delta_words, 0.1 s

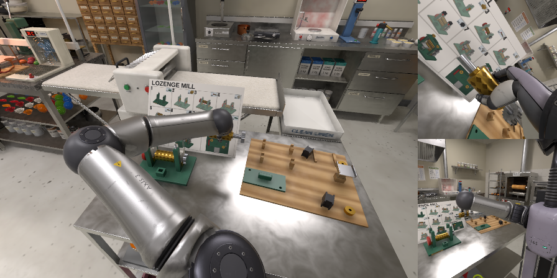R 46 447 540, 4 98 17, 23 -17 96, 18, tips 13 24 103, 17 55 105, 4 53 105, -10 56 102. Base. Head -78 40. Camera 602, 0 65 76, 100 0 0

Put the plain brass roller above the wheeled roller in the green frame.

R left 69 up 18 near 1 ccw 1 close 15t503535482i499478491m500491496r500494498 B500500500
